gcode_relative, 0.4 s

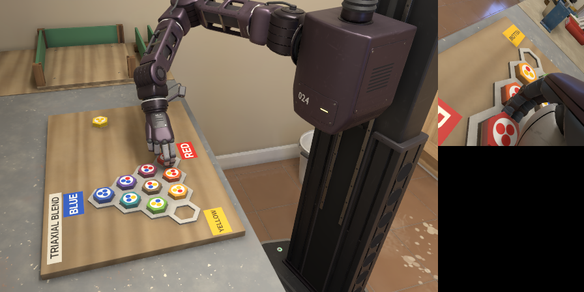R 374 -216 40, 0 0 -100, 26 97 0, 35, tips 12 13 104, 20 61 105, 6 61 105, -8 36 47, -18 35 43. Base. Camera 722 500 632, -47 -67 -57, -83 55 5

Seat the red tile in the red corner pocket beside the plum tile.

G91 G1 X-1.9 Y-1.1 Z-4.1 A-0.3 B0.0 C0.0 S20.3
